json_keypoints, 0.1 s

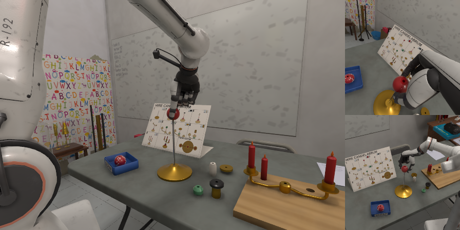R 546 278 268, -18 21 -96, 71 71 2, 28, tips 21 32 176, 22 99 178, 9 64 89, -15 61 79, -31 60 72. Base. Camera 127 -311 378, 57 81 -16, 81 -58 -3
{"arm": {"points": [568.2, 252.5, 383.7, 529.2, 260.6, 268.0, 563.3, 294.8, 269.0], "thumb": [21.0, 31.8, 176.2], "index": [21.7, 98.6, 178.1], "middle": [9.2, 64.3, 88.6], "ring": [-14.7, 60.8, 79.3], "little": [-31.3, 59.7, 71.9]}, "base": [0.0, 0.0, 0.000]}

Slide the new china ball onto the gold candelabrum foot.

{"arm": {"points": [568.4, 252.6, 380.0, 534.7, 266.0, 264.4, 558.3, 289.7, 265.1], "thumb": [22.7, 50.0, 172.6], "index": [23.8, 81.6, 174.0], "middle": [9.2, 64.3, 88.5], "ring": [-14.3, 60.6, 79.6], "little": [-30.6, 59.7, 71.8]}}
